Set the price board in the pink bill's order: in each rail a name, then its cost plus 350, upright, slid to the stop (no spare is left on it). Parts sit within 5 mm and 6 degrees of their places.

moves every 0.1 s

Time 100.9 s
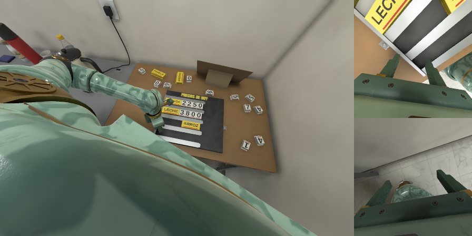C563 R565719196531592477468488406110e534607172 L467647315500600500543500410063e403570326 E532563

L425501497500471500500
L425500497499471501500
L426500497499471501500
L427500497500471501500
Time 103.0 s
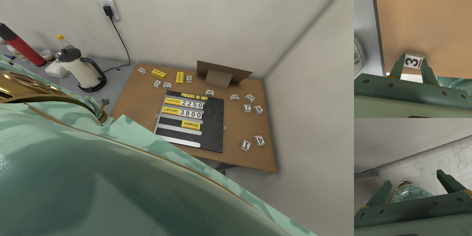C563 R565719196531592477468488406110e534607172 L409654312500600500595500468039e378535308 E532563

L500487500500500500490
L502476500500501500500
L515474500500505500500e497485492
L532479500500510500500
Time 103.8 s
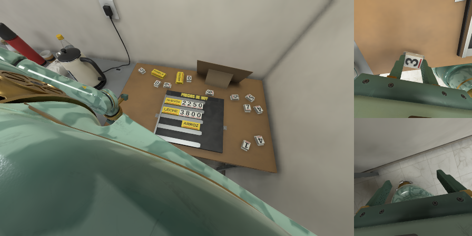C563 R565719196531592477468488406110e534607172 L431643312500600500584500445039e380542312 E532563

L570499499500522500500
L570499499500523500500
L570500500500523500500e551552527
L570500499501523500500
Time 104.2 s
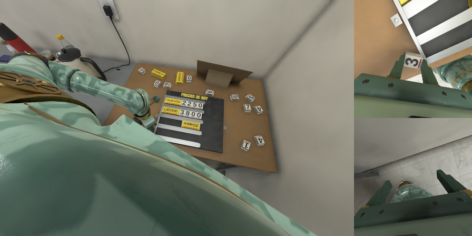C563 R565719196531592477468488406110e534607172 L460643312500600499561499421039e397566323 E532563

L569499499501522499500
L569499499500522499500
L570499499500523499500
L570499499501523500500
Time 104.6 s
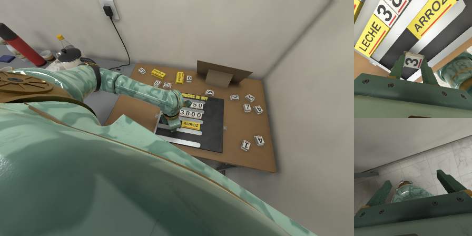C563 R565719196531592477468488406110e534607172 L493644312500600499528499404039e425580331 E532563

L569499498501522499500
L568499498501522499500
L563499499500521499500
L556500500500518499500
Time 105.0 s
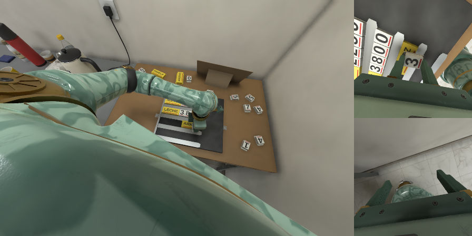C563 R565719196531592477468488406110e534607172 L521644312499600500496500400039e453583331 E532563

L544506500500514499500
L532513499501510499500
L516511499501506498500
L505505500
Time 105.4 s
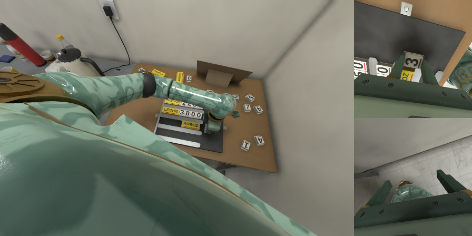C563 R565719196531592477468488406110e534607172 L535647311499600500480500402039e467584327 E532563

hold
hold
hold
hold
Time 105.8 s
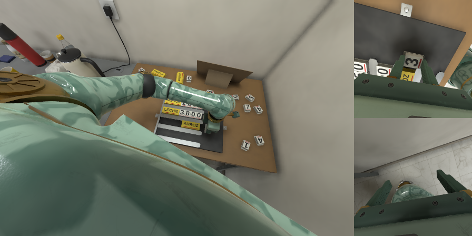C563 R565719196531592477468488406110e534607172 L536648312501600500480500402039e466585327 E532563

L499506502499499501500
L499511504
L498510503e497507495
L496505502
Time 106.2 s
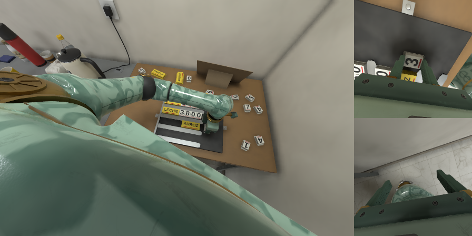C563 R565719196531592477468488406110e534608172 L535651313500600499480499402039e466586325 E532563

L490502502
L485500503
L479500504
L476500505
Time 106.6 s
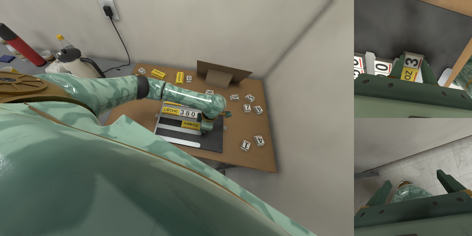C563 R565719196531592477468488406110e534608172 L528652314500600500480500402039e460587327 E532563

L477500505
L481499504500500500524
L489499502
hold
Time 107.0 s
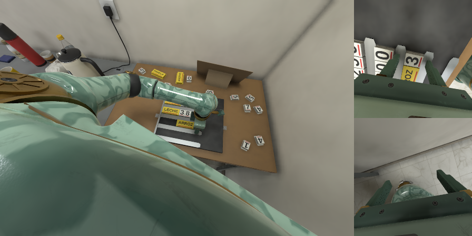C563 R565719196531592477468488406110e534608172 L522651316501600500480500402063e452586329 E532563

hold
L500497500
L500484500
L500473500
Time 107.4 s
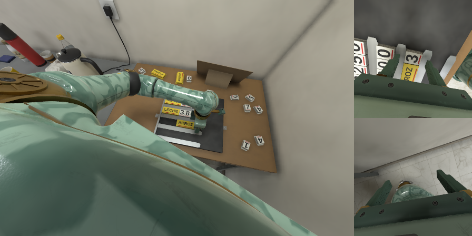C563 R565719196531592477468488406110e534608172 L522647316500600500480500402063e452585330 E532563

L500479500
L500492500500500501500
hold
hold
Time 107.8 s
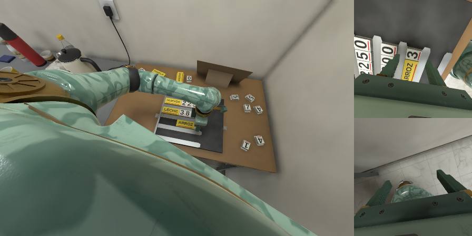C563 R565719196531592477468488406110e534608172 L522643316500600500480500402063e453582332 E532563

hold
B502501492
B505503477
B509506462
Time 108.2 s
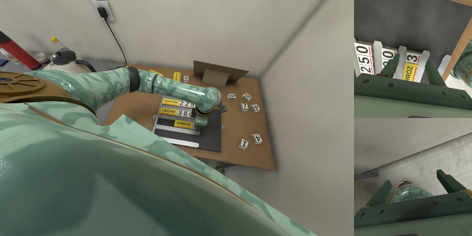C563 R565719196531592477468488406110e534608172 L522643316500600500480500402063e453582332 E532563

B512508448
B514508438
B516509431
B517510428
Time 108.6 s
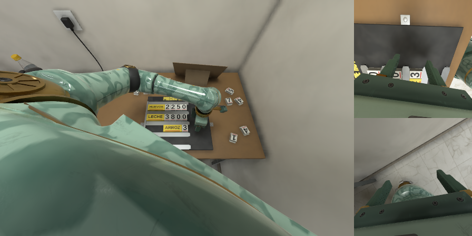C563 R565719196531592477468488406110e536608173 L522643316500600500480500402063e450582330 E532563

B517509430
B515508436
B512508446
B509506459
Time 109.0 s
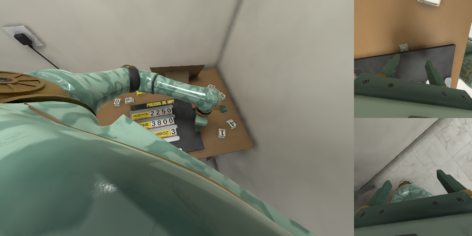C563 R564719196531592477468488406110e534607172 L522643316500600500480500402063e452582331 E532563

B506504474
hold
hold
hold
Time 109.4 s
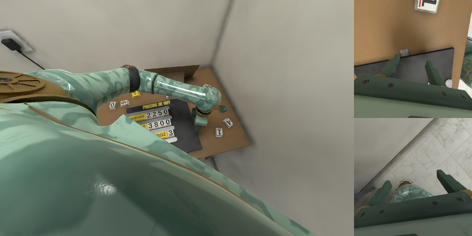C563 R565719196531592477468488406110e534608172 L522643316500600500480500402063e453582332 E532563

hold
hold
L530507492500498500500
L559513484500496500500
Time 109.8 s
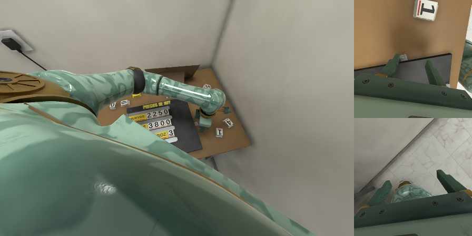C563 R565719196532592477468488406110e535608172 L530646313500600499482499402063e458583330 E532563

L574514479501495500500
L569511481501495499500
L543505487501496499500
L516500495
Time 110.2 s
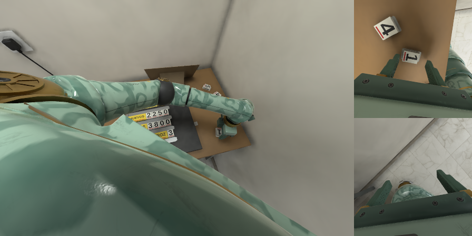C563 R564719196531592477468488406110e534608172 L552650308499600500488499401063e482584318 E532563

hold
hold
hold
hold
L501500500
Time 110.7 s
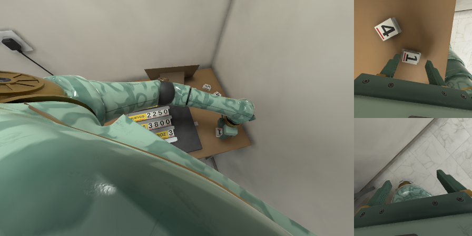C563 R565719196531592477468488406110e534608172 L553649307500600500488500401063e483584318 E532563

hold
hold
hold
L499507503
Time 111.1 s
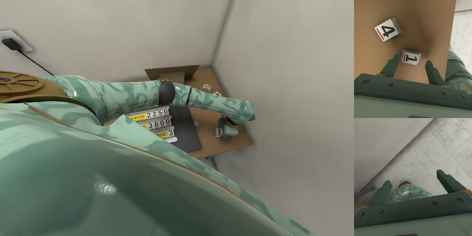C563 R565719196531592477468488406110e534608172 L553650308500600500488500401063e483584318 E532563

L499514506
L499513505
L500507501500500499460
L500502500500500499460
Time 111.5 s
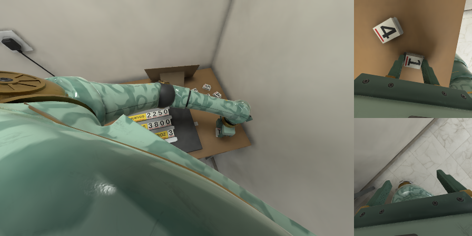C563 R565719196531592477468488406110e534608172 L553654309500600500488500401039e483586317 E532563

L499501500500500500460
L500500500500500500490
L500498500500500500490
L500488500500500500490
L499477500500498500500
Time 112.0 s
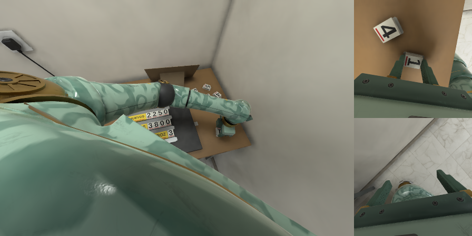C563 R565719196531592477468488406110e534608172 L553653309500600500488500401039e482585317 E532563

L493474500500488500500
L486479500500475501500
L480487500499463501500
L475496499499454500500
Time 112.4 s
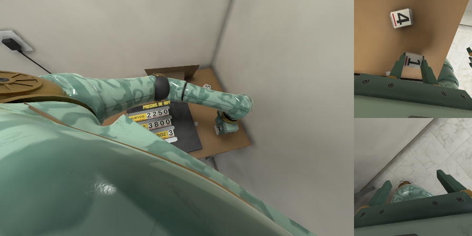C563 R565719196531592477468488406110e534608172 L549644309500600500513500401039e477583323 E532563

L472500499499449500500
L471500499499446501500
L471500499499445501500
L471501499500445501500
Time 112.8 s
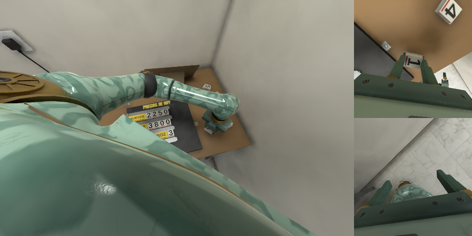C563 R565719196531592477468488406110e534608172 L536644309501600500583499445039e466584327 E532563

L470501499500445501500e474504505
L470500499499445501500e473504504
L471500500499445501500e473502504
L471501499499445501500e474501503
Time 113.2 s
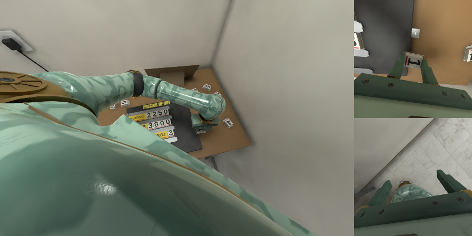C563 R565719196531592477468488406110e534607172 L523644308500600500598499522039e455585329 E532563

L471500499499445501500
L471500499499445501500
L471500500500445501500
L471500500500445500500
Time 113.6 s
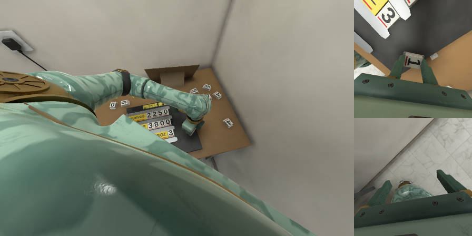C563 R565719196531592477468488406110e534608172 L511644308500600500552500585039e443585330 E532563

L473500499500449500500
L477502499499455501500
L482508499499465501500
L487513499500474500500
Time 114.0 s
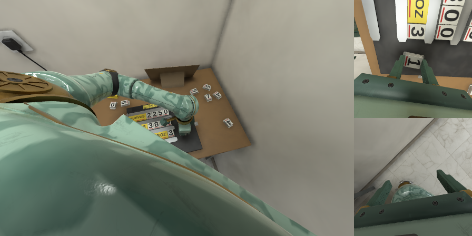C563 R565719196531592477468488406110e534608172 L502644308500600500494500600039e434585329 E532563

L493510500500486500500
L498504500
hold
hold
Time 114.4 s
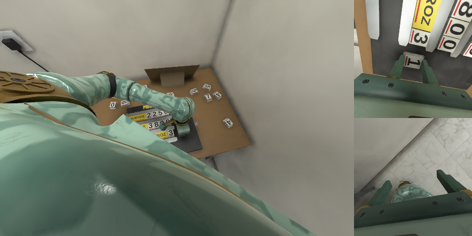C563 R565719196531592477468488406110e534608172 L499648308500600500477500597039e431586328 E532563

L499504501
L498509501e496506494
L497509500
L496505499
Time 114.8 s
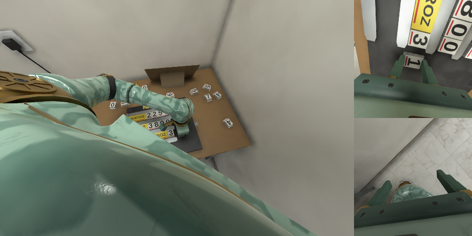C563 R565719196531592477468488406110e534608172 L499651308500600500477500597039e430588326 E532563

L491502498
L485500497
L479500495
L475500494
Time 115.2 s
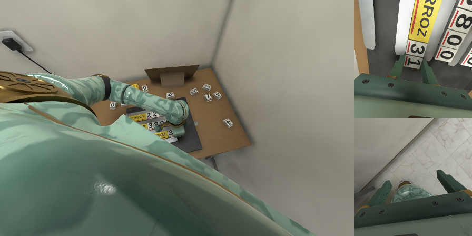C563 R565719196531592477468488406110e534608172 L493651307500600500477500597039e425587326 E532563

L477500495
L482500496500501500524
L490500498
hold
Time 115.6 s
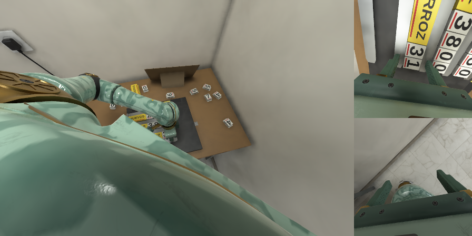C563 R565719196531592477468488406110e534608172 L486651305500600500478500598063e418585324 E532563

hold
L500498500
L500490500
L501483502500498500500
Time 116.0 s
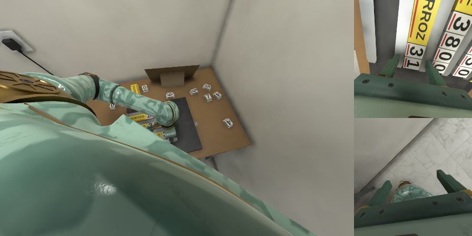C563 R565719196531592477468488406110e534608172 L485650305500600500478500598063e418584325 E532563

L507488514500490498500
L515498528501480496500
L522503542503471494500
L527502551504465493500
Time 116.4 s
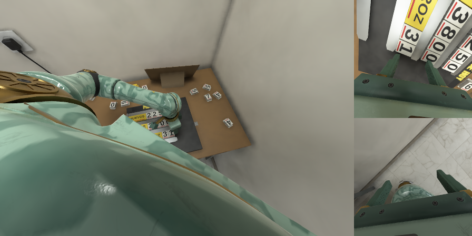C563 R565719196531592477468488406110e534608172 L491647316505600503454500589063e419583326 E532563

L530500557506460493500
L532499560507458493500
L532499562508457494500
L532499562509457496500
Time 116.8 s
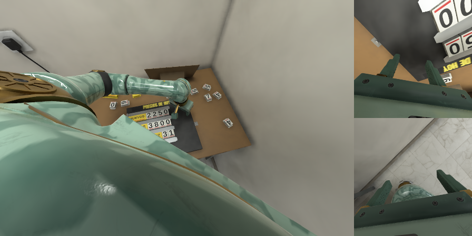C563 R565719196531592477468488406110e534608172 L504647341508598516412500547063e428585328 E532563

L533499562510457497500
L533499561511457498500
L530499557511460500500
L527500550509465501500
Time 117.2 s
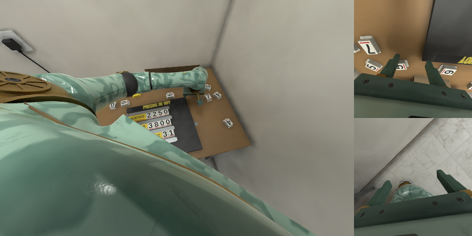C563 R565719196531592477468488406110e534608172 L517648366495595531401499487063e451586329 E532563

L521503538507473501500
L515507527506481501500
L508505515504490501500
hold
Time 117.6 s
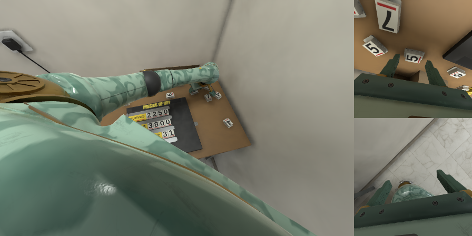C563 R565719196531592477468488406110e534608172 L523650378483593534409499458063e470583327 E532563

L500500500
L499500499501500500500
hold
hold
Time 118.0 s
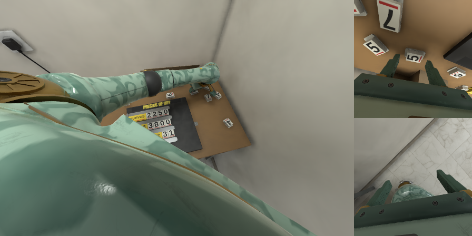C563 R565719196531592477468488406110e534608172 L523650378483592535410500457063e471583326 E532563

L498506501
L496512502
L497511502
L499505501500499500460
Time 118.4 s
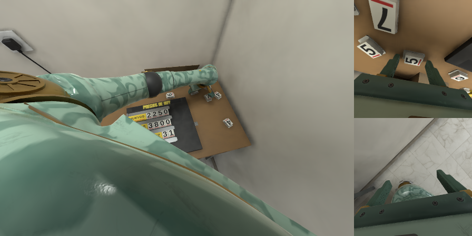C563 R565719196531592477468488406110e534608172 L522653379483592535410500457063e471583326 E532563

L500501500500499500460
L500500500500500500460
L500500500500500500490
L500498500500500500490
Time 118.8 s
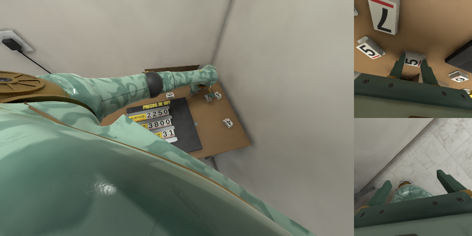C563 R565719196531592477468488406110e534608172 L522654379483592535410500457039e472583326 E532563

L500487500500500500490e492496506
L499476499500502500500
L498475495500510500500
L496481489500521500500
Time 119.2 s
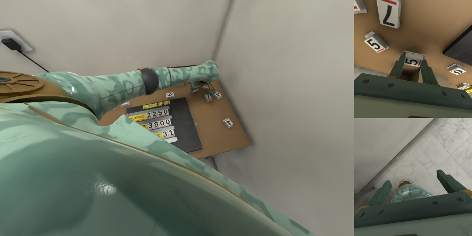C563 R565719196531592477468488406110e534607172 L522647379484592536409500459039e466582329 E532563

L493490483500534500500
L492497478499543500500
L491500475499549500500e448497507
L491500473499553500500e449491506
